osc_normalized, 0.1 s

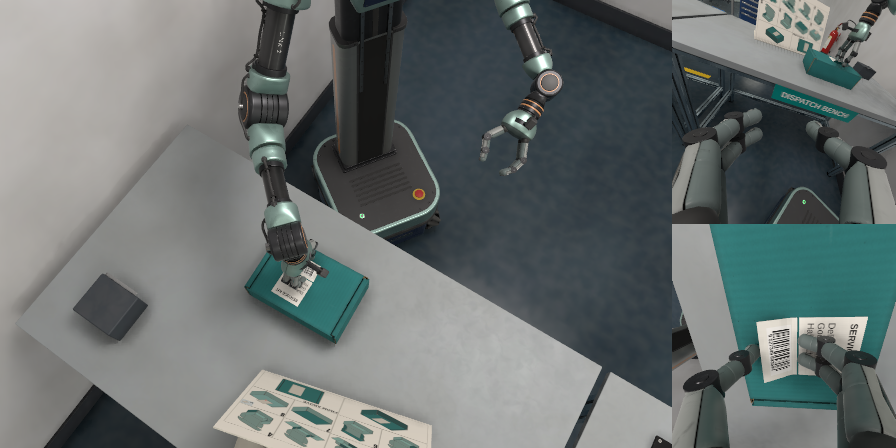R 482 -419 93, -6 7 -100, 62 -78 -9, 41, tips 0 -35 147, 12 23 145, -12 23 145. L 404 139 96, 49 -80 -36, -75 -59 29, 49, tips 0 33 145, 12 -32 147, -12 -32 146. Base. Camera 923 -461 1390, -37 11 -92, 37 93 -3

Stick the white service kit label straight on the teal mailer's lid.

[-0.004, 0.003, 0.004, 0.000, 0.000, 0.000, -0.77, 0.000, -0.033, -0.005, 0.000, 0.094, -0.016, 0.000, 0.042, -0.016, -0.005, 0.005, 0.002, 0.000, 0.000, 0.000, 0.23, 0.000, 0.000, 0.000, 0.000, 0.000, 0.000, 0.000, 0.000, 0.000, 0.000, 0.000, 0.000]
